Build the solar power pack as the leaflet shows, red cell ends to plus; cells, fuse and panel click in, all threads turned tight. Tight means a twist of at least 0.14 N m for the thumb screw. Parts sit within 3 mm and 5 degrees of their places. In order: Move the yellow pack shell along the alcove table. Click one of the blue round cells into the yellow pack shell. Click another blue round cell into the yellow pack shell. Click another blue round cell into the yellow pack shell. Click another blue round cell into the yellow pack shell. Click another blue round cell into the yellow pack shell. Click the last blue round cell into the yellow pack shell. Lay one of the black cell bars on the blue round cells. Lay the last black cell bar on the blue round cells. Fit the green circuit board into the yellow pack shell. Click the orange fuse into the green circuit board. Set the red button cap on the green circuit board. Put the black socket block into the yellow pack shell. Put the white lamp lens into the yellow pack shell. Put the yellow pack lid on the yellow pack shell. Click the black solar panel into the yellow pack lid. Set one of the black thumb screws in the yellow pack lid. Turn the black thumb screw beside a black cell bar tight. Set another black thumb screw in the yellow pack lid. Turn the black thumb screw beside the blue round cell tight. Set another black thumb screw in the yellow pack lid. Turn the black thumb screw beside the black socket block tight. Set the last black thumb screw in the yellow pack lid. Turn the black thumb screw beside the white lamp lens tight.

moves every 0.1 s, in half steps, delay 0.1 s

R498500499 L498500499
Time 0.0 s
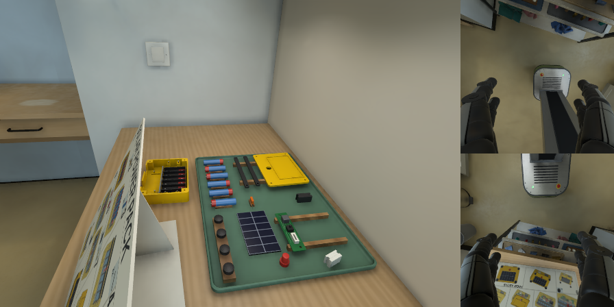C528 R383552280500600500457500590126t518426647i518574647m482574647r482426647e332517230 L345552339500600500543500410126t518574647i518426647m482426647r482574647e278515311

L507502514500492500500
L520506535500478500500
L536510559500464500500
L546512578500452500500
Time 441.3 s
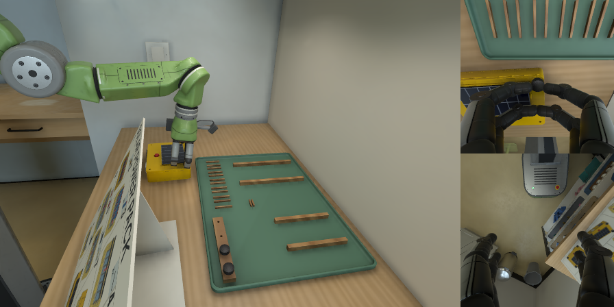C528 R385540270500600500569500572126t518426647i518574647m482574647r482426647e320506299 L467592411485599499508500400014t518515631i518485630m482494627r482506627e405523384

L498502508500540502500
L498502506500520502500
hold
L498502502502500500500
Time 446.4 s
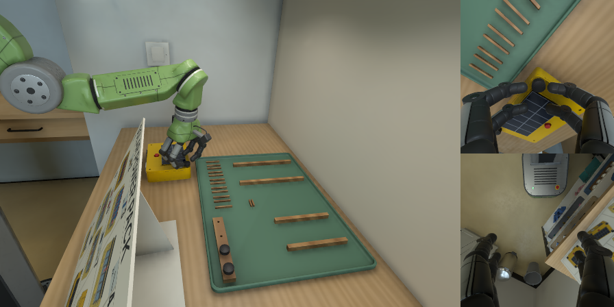C528 R386540270500600500569500572126t518426647i518574647m482574647r482426647e320506299 L468593415488599510435500424027t519522631i518478630m482479631r482521631e403530382

hold
hold
Lt500497499i500503500m500503500r500497500
Lt500491499i500508500m500508500r500492500
Lt500498500i500503500m500503500r500497500
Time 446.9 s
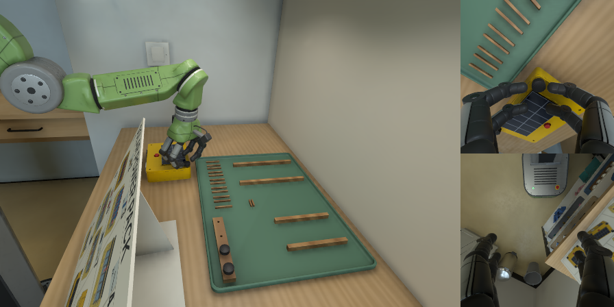C528 R386540270500600500569500572126t518426647i518574647m482574647r482426647e320506299 L468593415488599510436500424026t519521631i518479630m482479631r482521631e403530382

Lt500499499i500503498m500503498r500497498
Lt500497497i500505496m500505496r500495496
Lt500494496i500508495m500509495r500491495
Lm500507496r500493496
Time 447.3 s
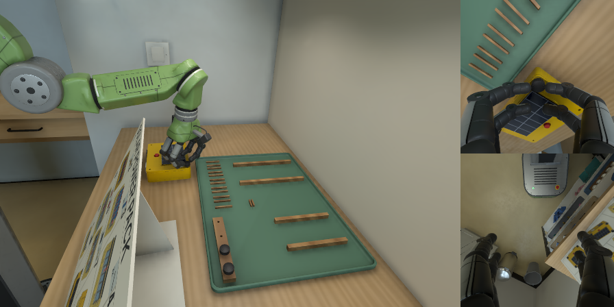C528 R385540270500600500569500572126t518426647i518574647m482574647r482426647e320506299 L468593415488599510435500424019t519518630i518483629m482484630r482516630e403530382

Lt499494498i500506498m500505499r500495499
L498498500500506500500t499493498i500507498
L502498504500544500500t500492497i500509497m500503500r500497500
L508498508500586498500t500492497i500510497m500503500r500497500
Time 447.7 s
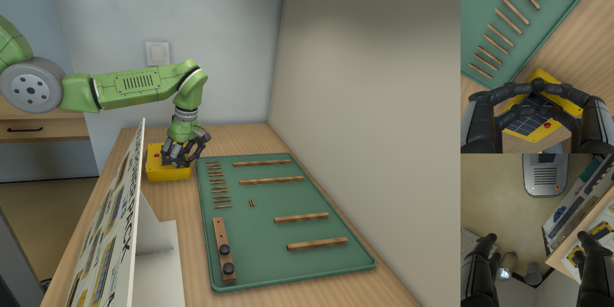C528 R385540270500600500569500572126t518426647i518574647m482574647r482426647e320506299 L468593415488599510435500424015t518516630i518485628m482492626r482508626e403530382

L510500506500606498500t500491496i500511496m500503499r500497499
L512500504500610500500
L512502502502610500500
L512502498502610500500
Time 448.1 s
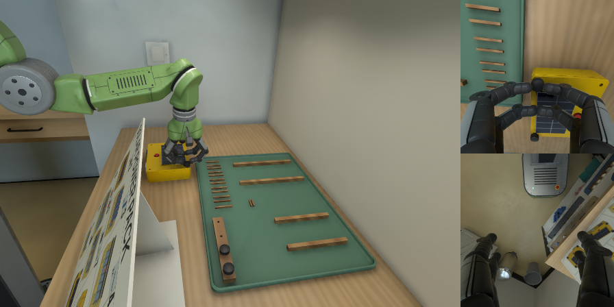C528 R385540270500600500569500572126t518426647i518574647m482574647r482426647e320506299 L471592416498599515401500485014t518515631i518485630m482493626r482507626e400531381

L510502496500610500500
L510502494500610500500i500512494m500503499r500497499
L508502490500610500500
L506502488500610500500
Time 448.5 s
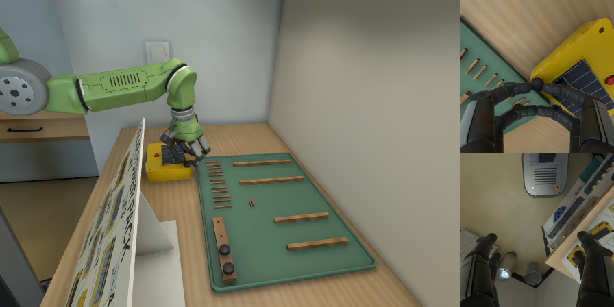C528 R385540270500600500569500572126t518426647i518574647m482574647r482426647e320506299 L474592415508599513415500552014t518515631i518484630m482493626r482507626e397531380

L503502486500610498500
L501502486500610498500
L497502486500612500500
L493502486500610500500
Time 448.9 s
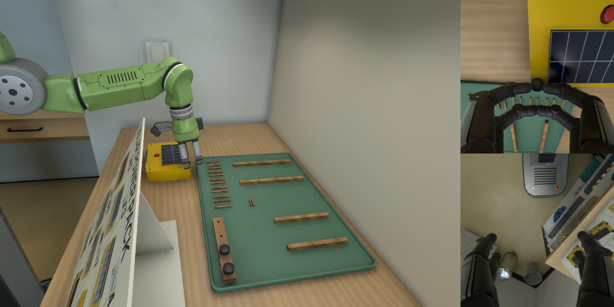C528 R385540270500600500569500572126t518426647i518574647m482574647r482426647e320506299 L476592412516599502489500599014t518515631i518484630m482494627r482506627e396531380

L491502488500610500500
L486502489500610500500
L484502491500612500500
L484502493500610500500
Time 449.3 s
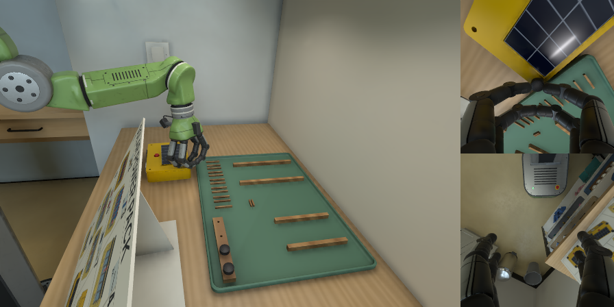C528 R385540270500600500569500572126t518426647i518574647m482574647r482426647e320506299 L476592409513599491556500583014t518515631i518484630m482494627r482506627e398529382

L484502495500598500500
L484502499498582500500
L488502502498560500500
L492502502500540500500
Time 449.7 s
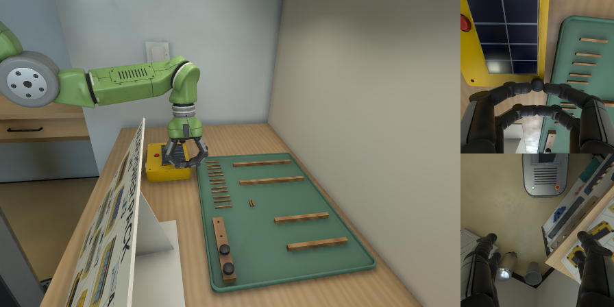C528 R385540270500600500569500572126t518426647i518574647m482574647r482426647e320506299 L472592407503599485599500516014t518515631i518484630m482494627r482506627e401528383

L494502502500522500500i499513494
Li499513494
Li499513494
Li499513494
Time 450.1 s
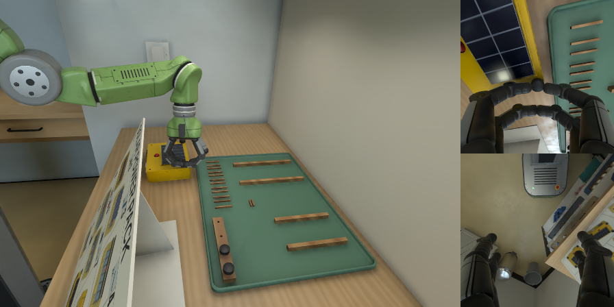C528 R385540270500600500569500572126t518426647i518574647m482574647r482426647e320506299 L472592407500599484600499497014t518515631i518484630m482494627r482506627e402527384

Lt500494497i499510496m500502499r500498499
Lt500498499i500504499m500501500r500499500
Lt500501500i500499500m500499500r500501500
Lt500502500
Lt500502500i500498500m500498500r500502500
Lt500503500i500497500m500497500r500503500
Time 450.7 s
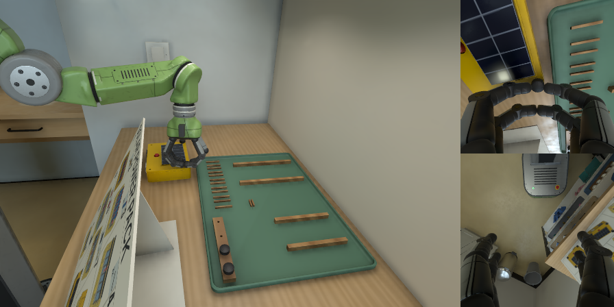C528 R385540270500600500569500572126t518426647i518574647m482574647r482426647e320506299 L471592407500599484600499497017t518516631i518484630m482492627r482507627e402527384

Lt500506500i500493501m500492501r500508501
Lt500506500i500492501m500489502r500511502
Lt500503500i500496501m500490503r500510503
Li500499500m500493502r500507502
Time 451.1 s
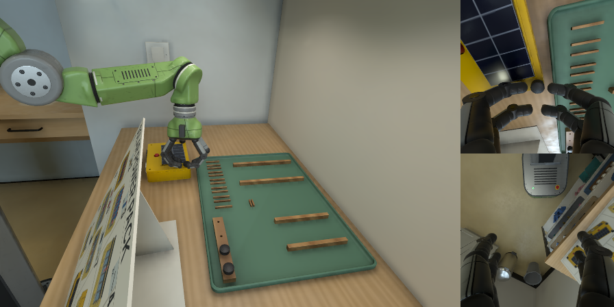C528 R386540270500600500569500572126t518426647i518574647m482574647r482426647e320506299 L472593407500599484600500497029t518523631i518477630m482484628r482516628e402527384

Lt500499500i500502500
Lm500498501r500502501
L498498500500494500500
L502498500500462500500
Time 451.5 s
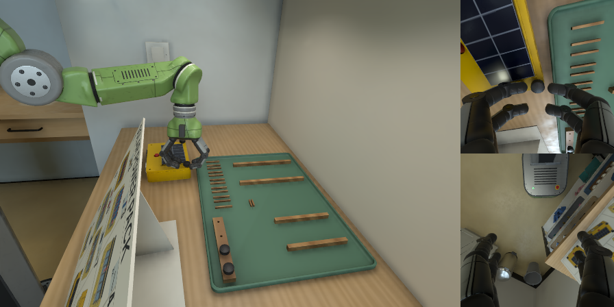C528 R385540270500600500569500572126t518426647i518574647m482574647r482426647e320506299 L472593407500599484600500497028t518522631i518478631m482479630r482521630e402527384

L508498502500426500500
L510498502500410500500
L510498504500408500500
L510498508500406500500
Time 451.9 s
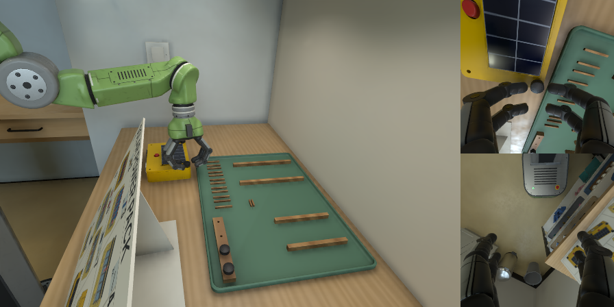C528 R385540270500600500569500572126t518426647i518574647m482574647r482426647e320506299 L474593408507599486588500547027t518522631i518478630m482479631r482521630e400528383

L508498510500408500500
L506498510500416500500
L502498508500426500500
L500498506500444498500
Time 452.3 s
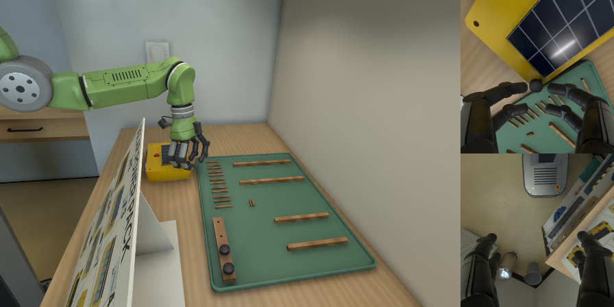C528 R385540270500600500569500572126t518426647i518574647m482574647r482426647e320506299 L476593410514599493542500591027t518522631i518478630m482479631r482521630e398530382

L500500504500464498500
L498504502500482500500
L498504502
L498504500
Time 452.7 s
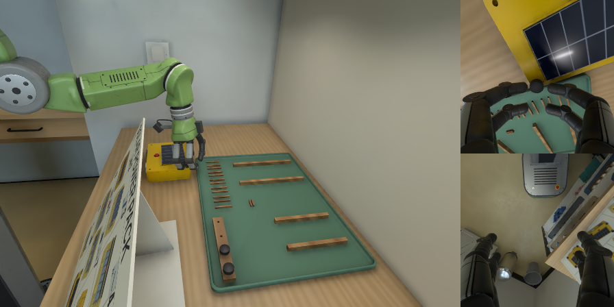C528 R385540270500600500569500572126t518426647i518574647m482574647r482426647e320506299 L476593411515599497520500598027t518522631i518478630m482479631r482521630e396530381

L498500500
hold
hold
L498498498
hold
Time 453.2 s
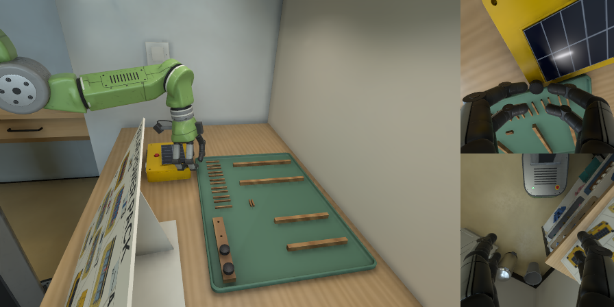C528 R385540270500600500569500572126t518426647i518574647m482574647r482426647e320506299 L476594411515599497520500598027t518522631i518478630m482479631r482521630e396531381

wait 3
Lt500495500i500505500m500505500r500495500
hold
Lt500495500i500505500m500505500r500495500
Lt500497500i500502500m500505500r500495500
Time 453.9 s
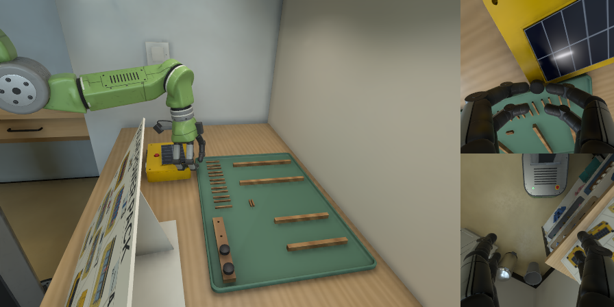C528 R385540270500600500569500572126t518426647i518574647m482574647r482426647e320506299 L476594411515599497520500598021t518518631i518481631m482482631r482518631e396531381

Lt500502500i500499500m500505500r500495500
Lm500505500r500495500
Lm500505500r500495500
Lm500505500r500495500
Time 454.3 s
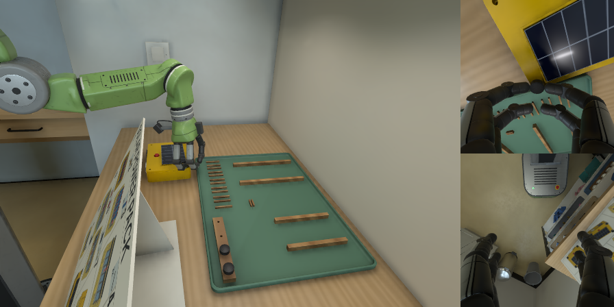C528 R385540270500600500569500572126t518426647i518574647m482574647r482426647e320506299 L476594411515599497520500598021t518518631i518481631m482487631r482513631e396531381

Li500501500m500505500r500495500
Lm500505500r500495500
Lt500495498i500506497m500505497r500495497
Lt500487494i500517491m500514490r500486490
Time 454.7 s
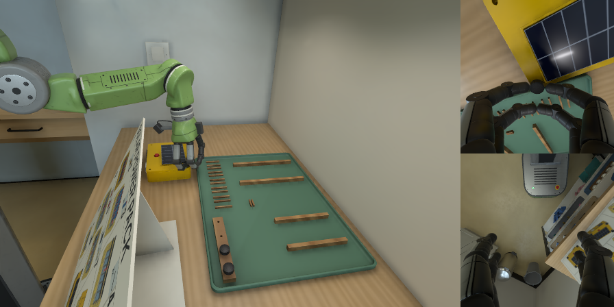C528 R385540270500600500569500572126t518426647i518574647m482574647r482426647e320506299 L476594411515599497520500598022t518519631i518481631m482493631r482507631e396531381

Lt500481489i500525483m500522481r500478481
L500498500t500482489i500527482m500524480r500476480
L498498498500510500500t501481488i500528481m500525480r500475480
L498496494500530500500t501482489
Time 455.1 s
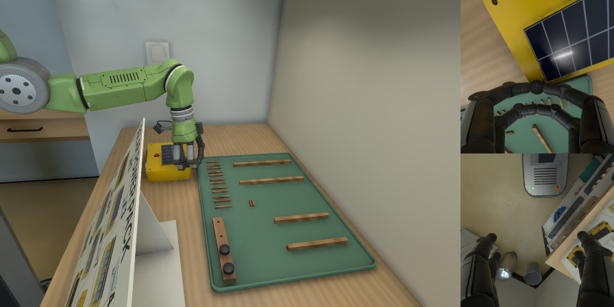C528 R385540270500600500569500572126t518426647i518574647m482574647r482426647e320506299 L476594411515599497520500598015t518515629i518483630m482494629r482506629e396531381

L496498494500544500500m500524481r500476481
L494498494500548500500t499482488
L494498494500548500500
L494498494500548500500
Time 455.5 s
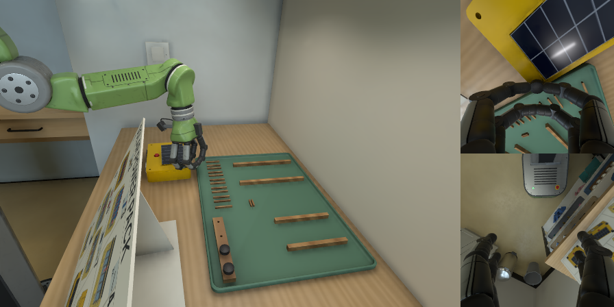C528 R385540270500600500569500572126t518426647i518574647m482574647r482426647e320506299 L476594409514599493545500589015t519515630i518483631m482495629r482505629e397530381

L494498494500538500500
hold
hold
hold
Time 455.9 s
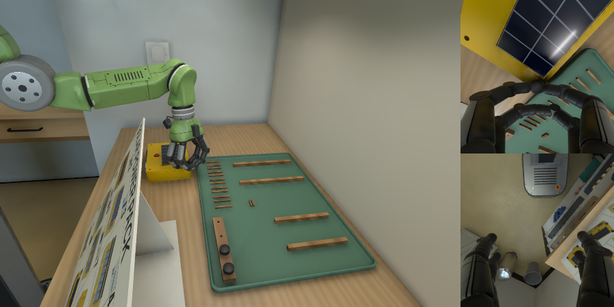C528 R386540270500600500569500572126t518426647i518574647m482574647r482426647e320506299 L475594408511599489566500575015t517514630i518484630m482495629r482505629e398529382

L496498498500512498500
L494498498500522498500
L494498498500526500500
L494498498500522500500
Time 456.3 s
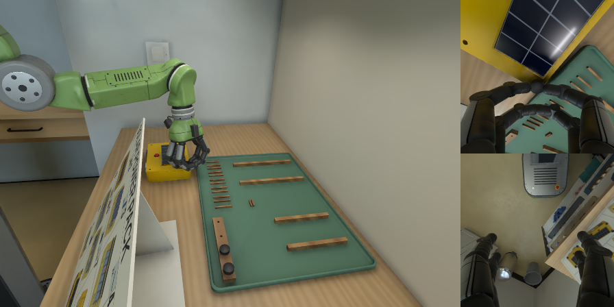C528 R385540270500600500569500572126t518426647i518574647m482574647r482426647e320506299 L475594408511599488571500570014t517514630i518484630m482495629r482505629e398529382

L496498498500514500500
hold
hold
L496498498502512498500
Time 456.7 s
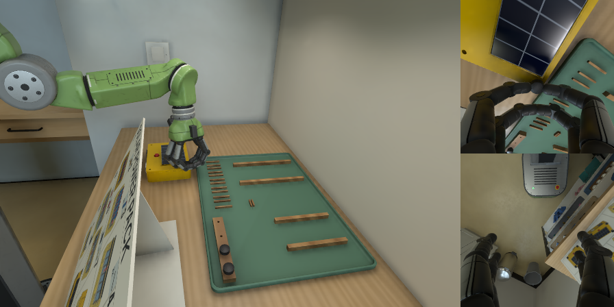C528 R386540270500600500569500572126t518426647i518574647m482574647r482426647e320506299 L475594408510599487578501563014t517514630i518484630m482495629r482505629e399529383

L494498498502522498500
L494498498500526500500
L494498498500522500500
L496498498500514500500
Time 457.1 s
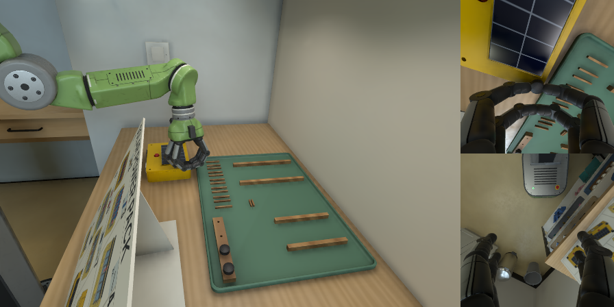C528 R385540270500600500569500572126t518426647i518574647m482574647r482426647e320506299 L474594407509599487584500555014t517514630i518484630m482495629r482505629e400529383

L496498500
hold
hold
Lt501491495i500516491m500514491r500487491
Lt500501500i500501500m500501500r500499500
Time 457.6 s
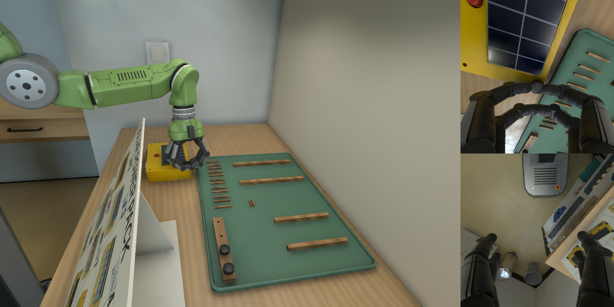C528 R386540270500600500569500572126t518426647i518574647m482574647r482426647e320506299 L474594407507599486588500548014t517514630i518484630m482495629r482505629e400529383

Li500499500m500499500r500501500
Lt500502500i500498500m500499500r500501500
Lt500502500i500498500m500499499r500501499
Lt500502500i500498500m500498500r500502500
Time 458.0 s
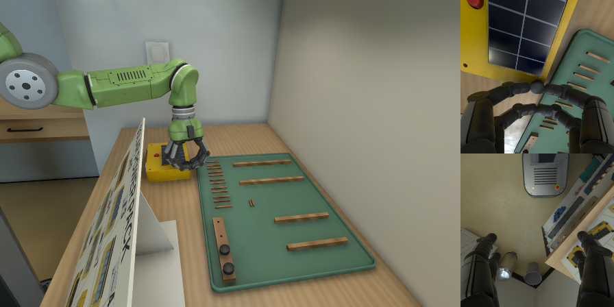C528 R385540270500600500569500572126t518426647i518574647m482574647r482426647e320506299 L474594407507599486588500548018t517517630i518482631m482493630r482507630e400529383

Lt500509501i500492500m500488500r500512500
Lt500507501i500493500m500486501r500514501
Lt501503500i500496500r500512501
Li500501500m500493501r500507501
Lm500497500
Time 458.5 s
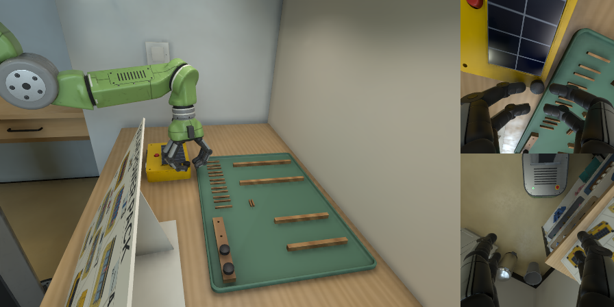C528 R385540270500600500569500572126t518426647i518574647m482574647r482426647e320506299 L474594407507599486588500548033t518524631i518475631m482481630r482519630e400529383

Lt500499500
L498490500
L498476500
L498466500
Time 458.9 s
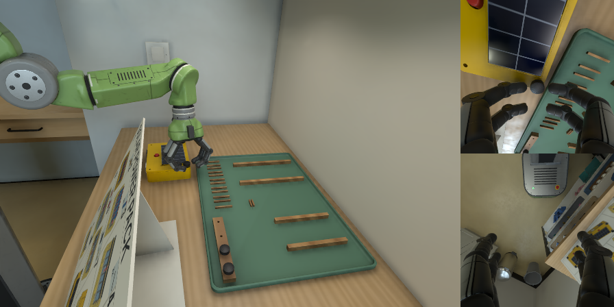C528 R385540270500600500569500572126t518426647i518574647m482574647r482426647e320506299 L474593407507599486588500548029t518523630i518477631m482478630r482522631e400529383

L496464498
L498470500
L498480500
L498488500
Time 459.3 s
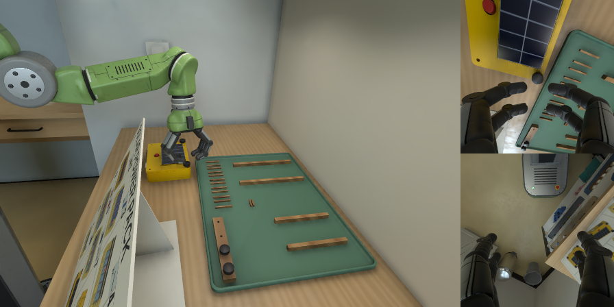C528 R385540270500600500569500572126t518426647i518574647m482574647r482426647e320506299 L474587407508599486588500548029t518522630i518477631m482478630r482522631e400528383

hold
hold
L498498500
hold
L506496490500512498500
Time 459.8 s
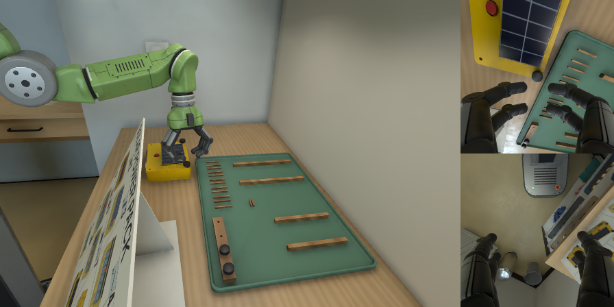C528 R385540270500600500569500572126t518426647i518574647m482574647r482426647e320506299 L474585407507599486588500548029t518522630i518477631m482478630r482522631e400527383

L519492473498532498500
L534488453498556500500
L547482438498576500500
L551478426496586498500
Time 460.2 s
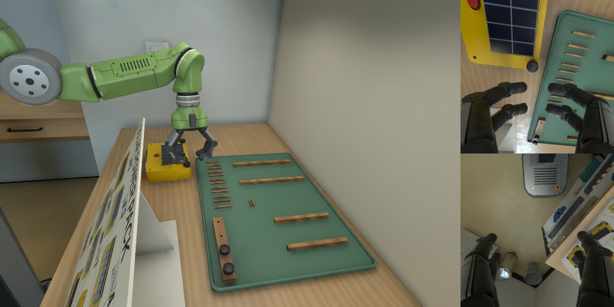C528 R385540270500600500569500572126t518426647i518574647m482574647r482426647e320506299 L478584402504599484596500527029t518522630i518477631m482478630r482522631e404526383

L547478420494588500500
L542478416496590500500
L538480415496590500500
L532486411496590502500
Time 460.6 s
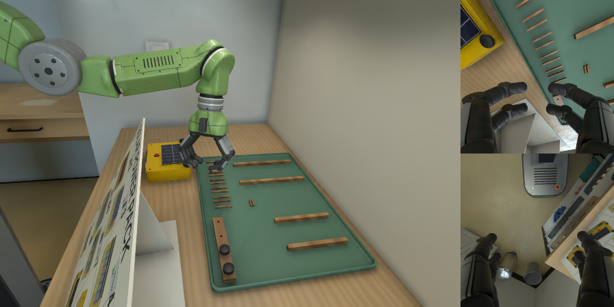C528 R386540270500600500569500572126t518426647i518574647m482574647r482426647e320506299 L488580385493598482593500464029t518522630i518477631m482478630r482522631e417520381

L526492409496588502500
L520502407496588502500
L514512406496588502500
L508522408498590502500
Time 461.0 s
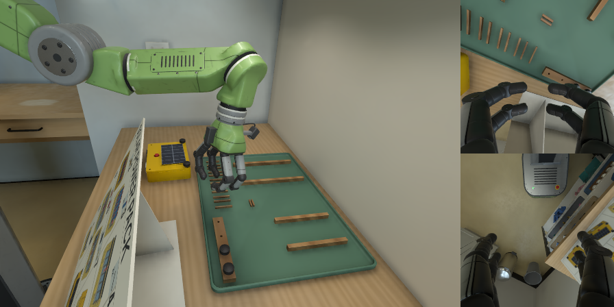C528 R385540270500600500569500572126t518426647i518574647m482574647r482426647e320506299 L494579366480597489551501414029t518522630i518477631m482478630r482522631e429513374

L502534412498588502500
L499536424498580502500
L497532440498564500500
L496524460500544500500
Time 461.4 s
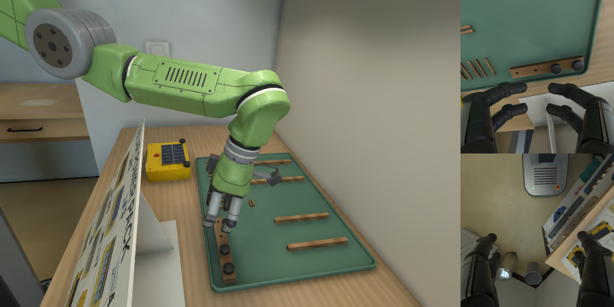C528 R386540270500600500569500572126t518426647i518574647m482574647r482426647e320506299 L496586348474597503490500401029t518522630i518477631m482478630r482522631e438507362

L495516476500528500500
L497506488498514498500
hold
hold
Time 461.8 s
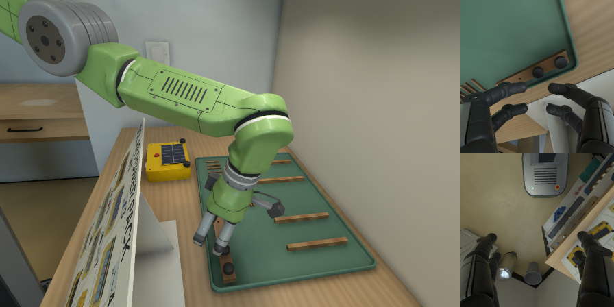C528 R386540270500600500569500572126t518426647i518574647m482574647r482426647e319506299 L495590342475596509466500406029t518522630i518477631m482478630r482522631e440506357

L498498500500500500500
L498498500
hold
hold
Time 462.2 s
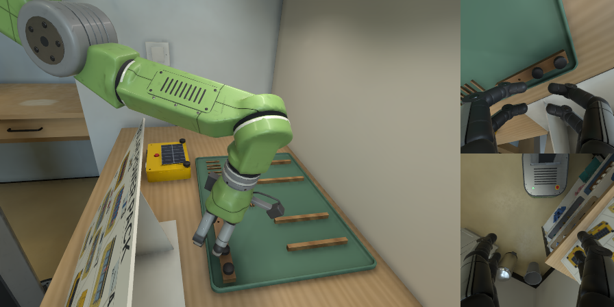C528 R385540270500600500569500572126t518426647i518574647m482574647r482426647e320506299 L495590342476597509466500406029t518522630i518477631m482478630r482522631e440506357

hold
L496508500
L498522500
L498530500
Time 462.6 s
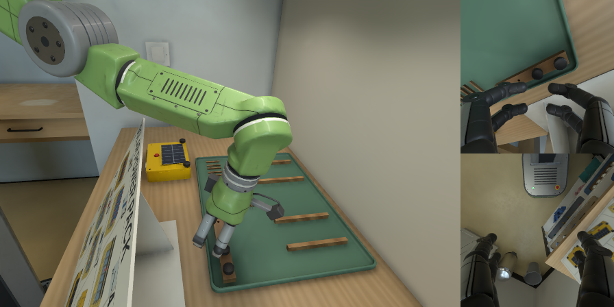C528 R385540270500600500569500572126t518426647i518574647m482574647r482426647e320506299 L495592342475597509466500406029t518522630i518477631m482478630r482522631e440506357

L500530500500500498500
L498524500
L496516500
hold
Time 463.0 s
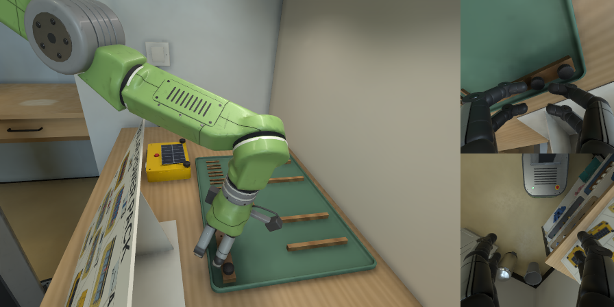C528 R386540270500600500569500572126t518426647i518574647m482574647r482426647e320506299 L496598342476597509466500406029t518522630i518477631m482478630r482522631e443504356

hold
L498498502
hold
hold
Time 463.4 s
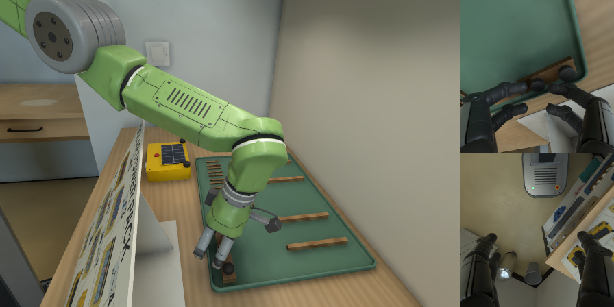C528 R385540270500600500569500572126t518426647i518574647m482574647r482426647e320506299 L496598342476597509466500406029t518522630i518477631m482478630r482522631e444504356

Lt500497500i500503500m500503500r500497500
Lt500495500i500505500m500505500r500495500
Li500505500r500495500
Lt500497500i500505500m500505500r500495500
Lt500498500i500505500m500505500r500495500
